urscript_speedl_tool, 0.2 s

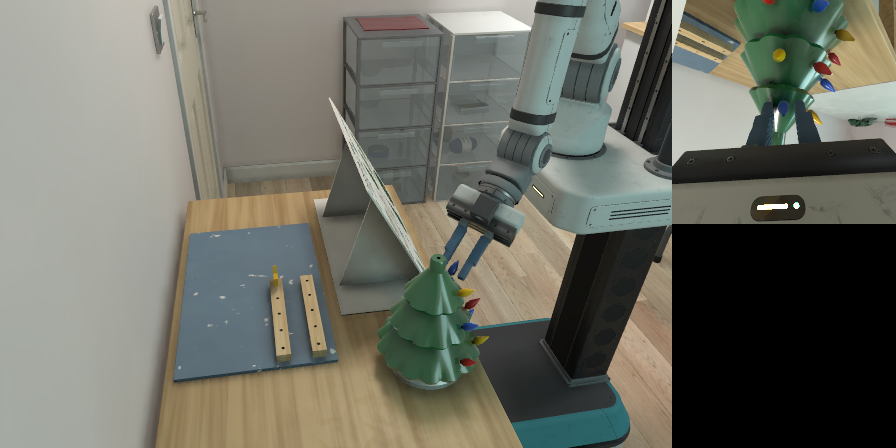R 184 519 657, -53 63 -57, 81 18 -56, 24. Base. Camera 1494, 0 56 83, 100 0 0

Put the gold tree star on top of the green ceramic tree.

speedl(in_tool([-0.016, -0.011, -0.074, 0.02, 0.00, 0.01]), a=5)
rq_move(130)
set_base([0.000, 0.000, 0.00])
